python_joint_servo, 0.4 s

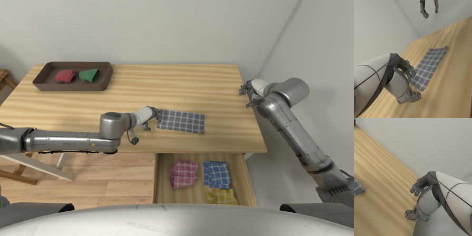R joints 10 41 -16 124 24 -73 30, 591 -318 990, 16 2 -99, 98 14 17, 51, tips 13 17 134, 25 84 135, 7 84 135, -11 84 132. L joints 40 59 -85 123 -8 -40 75, 503 112 908, 19 -15 -97, -74 63 -24, 50, tips 13 -18 134, 25 -84 136, 7 -84 135, -12 -84 131. Torso joints 834. Base. Head 0 56. Camera 126 0 1521, 56 0 -83, 0 -100 0
right.servo_j([0.176, 0.713, -0.280, 2.171, 0.412, -1.276, 0.522])
right.gripper.move(0.051)
right.move_thumb(0.013, 0.017, 0.134)
right.move_index(0.025, 0.084, 0.135)
right.move_middle(0.007, 0.084, 0.135)
right.move_ring(-0.011, 0.084, 0.132)
left.servo_j([0.693, 1.028, -1.491, 2.151, -0.146, -0.695, 1.302])
left.gripper.move(0.050)
left.move_thumb(0.013, -0.018, 0.134)
left.move_index(0.025, -0.084, 0.136)
left.move_middle(0.007, -0.084, 0.135)
left.move_ring(-0.012, -0.084, 0.131)
torso.move(0.834)
base.move(0.000, 0.000, 0.000)
head.move(0.001, 0.976)

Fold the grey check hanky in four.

right.servo_j([0.175, 0.713, -0.279, 2.172, 0.412, -1.276, 0.522])
left.servo_j([0.919, 0.986, -1.645, 2.057, 0.087, -0.482, 1.118])
left.gripper.move(0.082)
left.move_thumb(0.010, 0.000, 0.134)
left.move_index(0.025, -0.102, 0.136)
left.move_middle(0.007, -0.102, 0.135)
left.move_ring(-0.012, -0.102, 0.131)
